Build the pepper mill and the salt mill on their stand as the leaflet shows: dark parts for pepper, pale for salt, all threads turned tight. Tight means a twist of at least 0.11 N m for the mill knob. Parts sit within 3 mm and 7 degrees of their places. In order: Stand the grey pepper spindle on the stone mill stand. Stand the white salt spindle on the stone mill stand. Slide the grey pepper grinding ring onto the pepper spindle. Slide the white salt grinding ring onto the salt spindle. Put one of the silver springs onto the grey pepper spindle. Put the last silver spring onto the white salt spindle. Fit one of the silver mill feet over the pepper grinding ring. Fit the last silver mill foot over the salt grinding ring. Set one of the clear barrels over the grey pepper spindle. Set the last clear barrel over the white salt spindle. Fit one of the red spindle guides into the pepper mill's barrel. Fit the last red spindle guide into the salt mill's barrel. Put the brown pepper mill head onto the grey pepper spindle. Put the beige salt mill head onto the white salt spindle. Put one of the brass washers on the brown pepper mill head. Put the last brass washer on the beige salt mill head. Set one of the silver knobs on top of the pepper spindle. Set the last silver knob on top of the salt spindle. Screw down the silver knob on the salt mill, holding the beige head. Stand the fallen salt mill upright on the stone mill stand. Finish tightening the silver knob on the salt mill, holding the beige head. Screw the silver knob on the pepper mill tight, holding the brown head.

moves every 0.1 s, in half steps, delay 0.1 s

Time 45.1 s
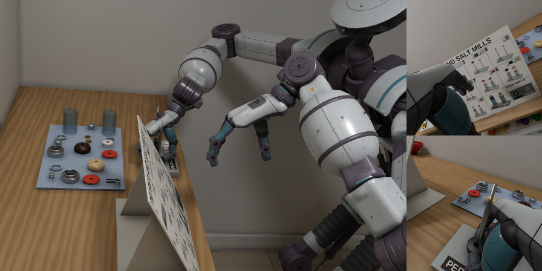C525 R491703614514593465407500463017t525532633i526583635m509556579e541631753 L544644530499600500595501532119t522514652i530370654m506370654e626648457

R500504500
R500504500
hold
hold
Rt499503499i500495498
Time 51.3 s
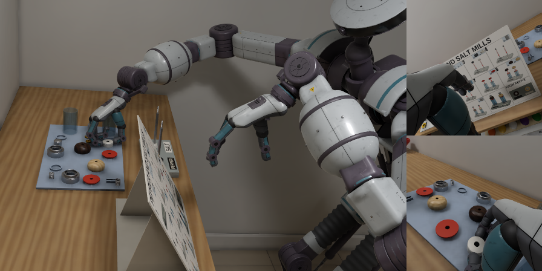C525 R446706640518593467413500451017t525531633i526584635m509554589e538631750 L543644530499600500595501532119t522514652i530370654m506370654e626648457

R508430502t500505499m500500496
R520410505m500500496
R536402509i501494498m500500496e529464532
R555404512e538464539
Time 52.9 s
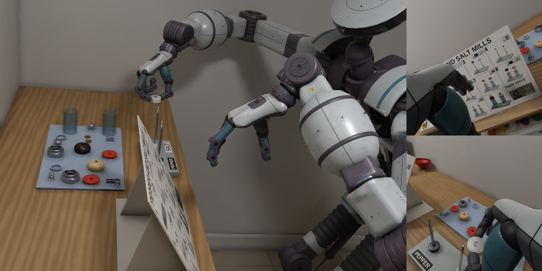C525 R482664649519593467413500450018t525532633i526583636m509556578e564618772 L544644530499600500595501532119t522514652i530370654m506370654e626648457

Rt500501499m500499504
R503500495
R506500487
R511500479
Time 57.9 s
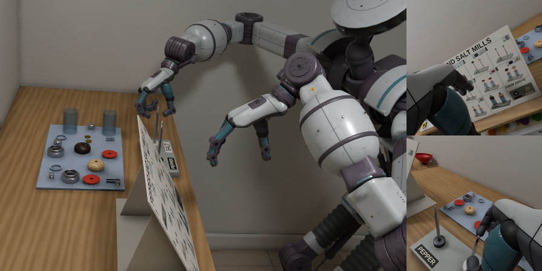C525 R484674643519593467413500450026t524526633i525590635m508554593e561620770 L544644530499600500595501532119t522514652i530370654m506370654e626648457

R466416487
R466442487
R478472491
R490490497
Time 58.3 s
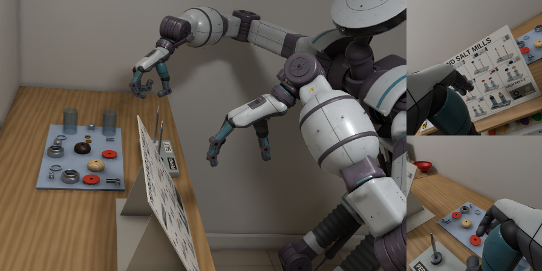C525 R478658641519593467414500450026t524526633i525590635m508554593e557618767 L544644530499600500595501532119t522514652i530370654m506370654e626648457

hold
hold
Rt500499501i499502502
Rt501494509i498510511
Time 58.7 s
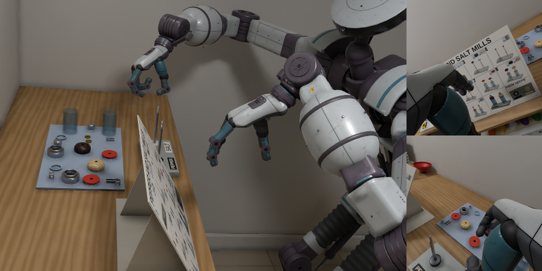C525 R478658640519593467414500450026t524526633i525590635m508554593e556618766 L544644530499600500595501532119t522514652i530370654m506370654e626648457

Rt501482518i496524518
Rt499470518i497533515
Rt499473510i500524506
Rt497478501i501510500
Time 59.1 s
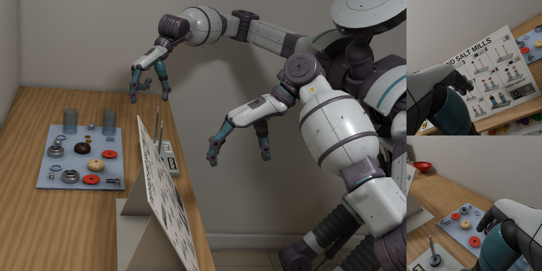C525 R478658640519593467414500450066t524502653i520622654m508554593e556618766 L544644530499600500595501532119t522514652i530370654m506370654e626648457

Ri501504499
hold
hold
R488484489500498500500t500506501i500495501e487488491
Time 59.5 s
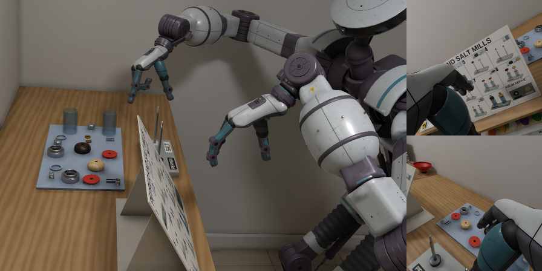C525 R478658640519593467414500450084t522487652i522628653m508554593e556618766 L544644530499600500595501532119t522514652i530370654m506370654e626648457

R471472477500494500500t500510501i500490501
R444480456502492501500t500512501i500488501
R423508439502488501500t499511500i499490499
R411530428500486500500t499511500i499491500
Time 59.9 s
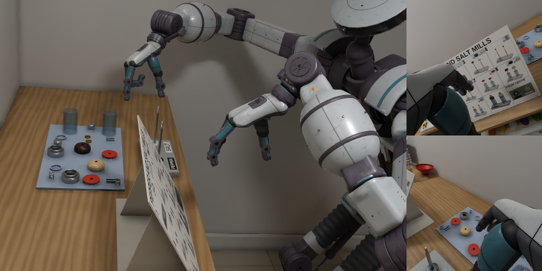C525 R471654635520593469416500446067t522498653i522616655m508554593e550616762 L544644530499600500595501532119t522514652i530370654m506370654e626648457

R411542428500486500500t500511500i500491500e420512419
R413548432499486502500t500511500i500490500e427514418
R417548434499484502500t500501500i501500500e430520413
R417550434499484502500t500505500i500496500m500500498e432526408
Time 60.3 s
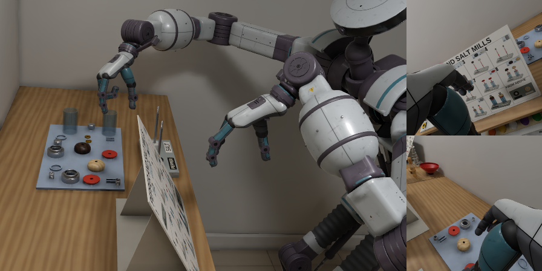C525 R453663621524593471422501437048t521511653i521604655m508554593e533618745 L543644530499600500595501532119t522514652i530370654m506370654e626648457

R415552433499484502500t500501500i500498500m500500499e437528403
R413550432501484503500t500504500i500496500e440530396
R413550432501484503500t500501500i500499500m500500501e443532386
R415552433499484502500t500504500i500496500m500500499e446534376
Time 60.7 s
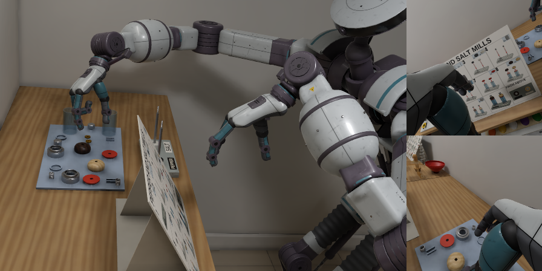C525 R436673607528593474430501428045t521513653i521602655m508554592e520624725 L543644530499600500595501532119t522514652i530370654m506370654e626648457

R415550433499486502500t500501500i500499500m500500501e452532368
R415550433501488503500t500501500i500499500e459530359
R419548434501490503500t500505500i500495500m500500499e466524351
R433540446501492503500t500501500i500499500m500501500e476516365
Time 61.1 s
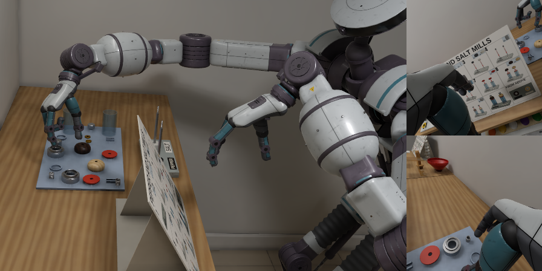C525 R420683594530592477438501422042t522515653i521600655m508554593e510630698 L544644530499600500595501532119t522514652i530370654m506370654e626648457

R450528461501494503500e490508392
R473514482i500502500m500500501
hold
R498500504i500501500
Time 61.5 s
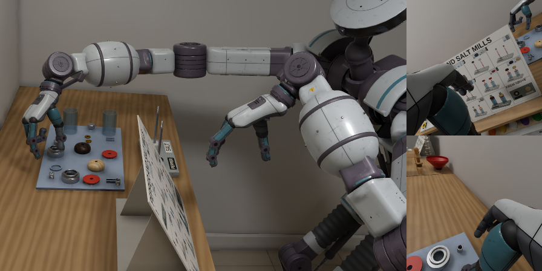C525 R412688587531592478441501419040t522516653i521599655m508555593e507633675 L543644530499600500595501532119t522514652i530370654m506370654e626648457

hold
hold
R503506490t500504500i500496500
R507510481t500507500i500493500
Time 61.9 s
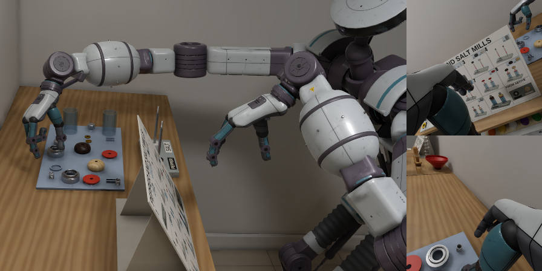C525 R411688587530593478441500420041t522516653i521600655m508555593e507633676 L544644530499600500595501532119t522514652i530370654m506370654e626648457

R511514474t500510500i501490500
R508514475t500511500i501489500
R508518475t500510500i501489500
R507518477t500510500i501494500
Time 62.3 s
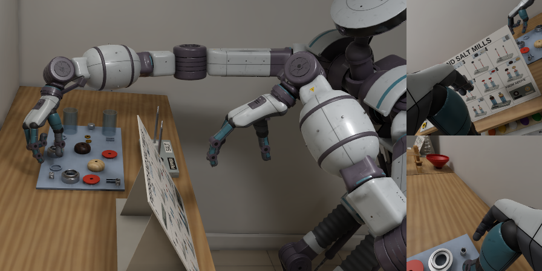C525 R413691582530593478441501420024t522527653i522588655m508554593e507634674 L544644530499600500595501532119t522514652i530370654m506370654e626648457

R508520479t500503500i501495500
R507520481t500503500i500497500
R506528487t500501499i500496499
R503534490t500506499i500493499m500500497
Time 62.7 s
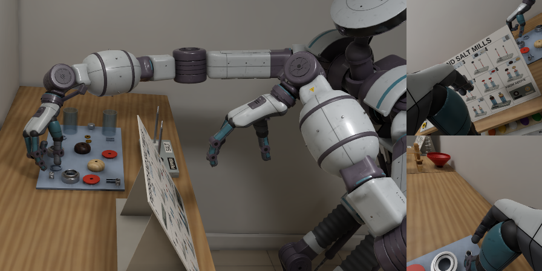C525 R415695578530593478441500419015t522533653i523582655m508554593e507636672 L544644530499600500595501532119t522514652i530370654m506370654e626648457

R500538496t499500500i499500500m500500501
R502534496t500502500i500498500m500500499
R500520500t500499500i500503500m500500502
hold
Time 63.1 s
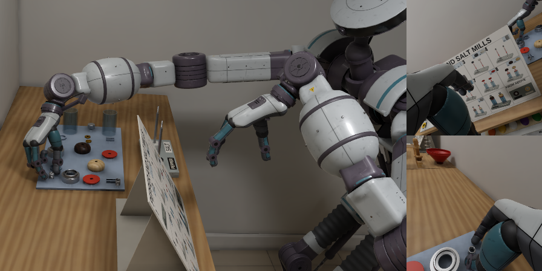C525 R415702577530593478441500419011t521536653i523579655m509554592e508640670 L543644530499600500595501532119t522514652i530370654m506370654e626648457

Rm500500501
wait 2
Rt500502500i500499500
Rt500504500i500497500
hold
Rt500503500i500497500
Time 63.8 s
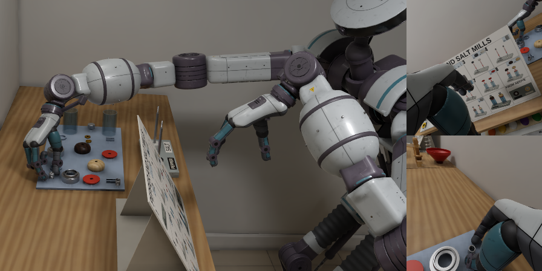C525 R415702577530593478441500420009t522538653i524579654m509554593e508641670 L544644530499600500595501532119t522514652i530370654m506370654e626648457

Rt499503500i500497500
hold
Rt499503500i500497500
Rt500503500i500497500
Rt500503500i500497500
